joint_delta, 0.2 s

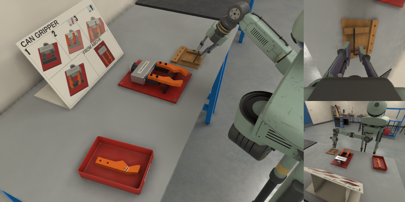R joints 103 82 -65 99 95 -87 -108, 618 -402 52, 48 11 -87, 84 20 50, 22. Torso joints 588. Base. Camera 185 507 712, 44 -55 -71, -79 -62 -2

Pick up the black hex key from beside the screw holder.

R498497497499496503500495
